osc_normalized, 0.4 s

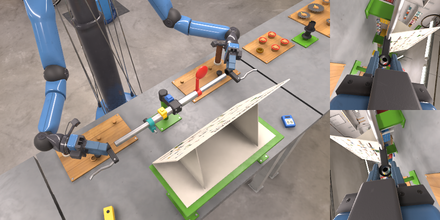R 665 -320 167, 68 72 -13, -17 -2 -99, 32. L 666 327 167, 68 -72 -13, 17 -2 99, 32. Base. Camera 1190 -371 973, -52 33 -79, 60 80 -6

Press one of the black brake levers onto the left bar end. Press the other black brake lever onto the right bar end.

[0.047, 0.009, 0.023, 0.017, -0.001, -0.005, 1.00, 0.053, -0.008, 0.023, -0.014, -0.001, -0.002, 1.00, 0.000, 0.000, 0.000]
